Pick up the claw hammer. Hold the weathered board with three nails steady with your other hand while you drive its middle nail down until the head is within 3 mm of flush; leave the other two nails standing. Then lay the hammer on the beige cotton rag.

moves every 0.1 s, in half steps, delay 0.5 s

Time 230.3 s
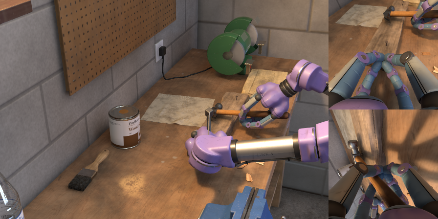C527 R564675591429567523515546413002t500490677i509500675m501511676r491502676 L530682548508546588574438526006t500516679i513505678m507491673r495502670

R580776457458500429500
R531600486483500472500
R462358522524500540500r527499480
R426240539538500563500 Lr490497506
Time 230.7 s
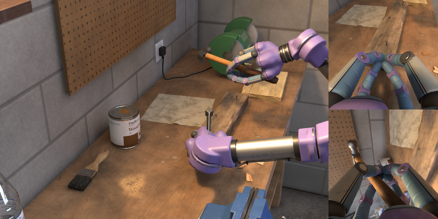C527 R555643596417547530504559419001t500490677i509500675m500511676r491501676 L530682548508546588574438526006t500516679i513505678m507491673r495502670

R422236539532500555500r527497480
R450332529519500533500
R506514500501500502500i474500480 Li497499499
R554670474485502475500
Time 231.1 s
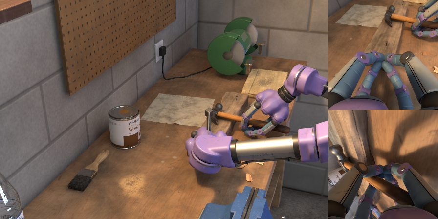C527 R568687589437576518520539410001t500490677i509500675m501511676r491501676 L530682548508547588574438526006t500516679i513505678m507491673r495502670

R576760460470502447500
R580776457459500427500
R529600486485500473500
R462358524524500540500
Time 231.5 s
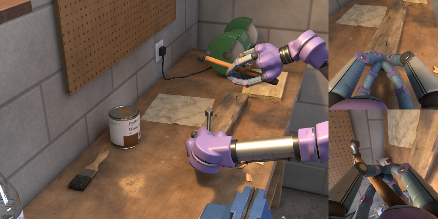C527 R553638597416544530503560420002t500490677i509500675m501511676r491502676 L530682548508546588574438526006t500516679i513505678m507491673r495502670

R428242537536498563500m499472480
R421236541532500555500
R448332528519500533500
R507512498501500502500
